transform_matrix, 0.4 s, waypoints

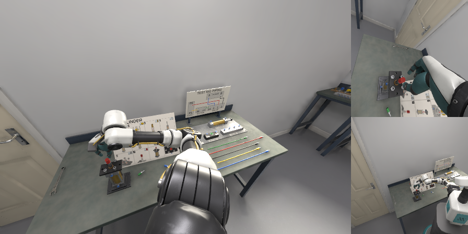R 419 -331 1113, 1 1 -100, 100 7 1, 15, tips 15 25 124, 15 68 125, 6 43 74, -10 40 66, -21 39 59. Base. Head -74 35. Camera 15 -90 1564, 22 -79 -57, -96 -27 0
matrix: -0.070 0.997 0.012 0.419 0.997 0.070 0.011 -0.331 0.010 0.012 -1.000 1.113; gripper: 0.015; thumb: 0.015 0.025 0.124; index: 0.015 0.068 0.125; middle: 0.006 0.043 0.074; ring: -0.010 0.040 0.066; little: -0.021 0.039 0.059
base: 0.000 0.000 0.000
head: -1.300 0.608

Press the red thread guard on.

matrix: -0.071 0.997 0.011 0.418 0.997 0.070 0.013 -0.331 0.012 0.012 -1.000 1.121; index: 0.015 0.067 0.125; middle: 0.006 0.044 0.073
head: -1.299 0.608
